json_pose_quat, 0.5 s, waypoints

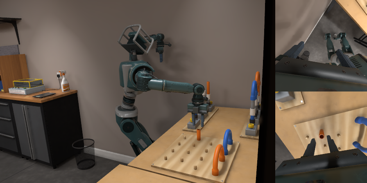R 301 -579 98, -1 0 -100, 78 -63 -1, 38. L 302 269 412, 0 -1 -100, -27 -96 1, 110. Base. Camera -176 -1790 585, 11 97 -21, 99 -13 -8
{"right": {"position": [0.301, -0.579, 0.098], "rotation": [0.002, -0.903, -0.430, 0.005], "gripper": 0.038}, "left": {"position": [0.302, 0.269, 0.412], "rotation": [0.004, 0.990, -0.138, 0.000], "gripper": 0.110}, "base": [0.000, 0.000, 0.000]}

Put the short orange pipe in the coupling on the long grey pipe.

{"right": {"position": [0.301, -0.582, 0.044], "rotation": [-0.004, -0.903, -0.429, 0.006]}}
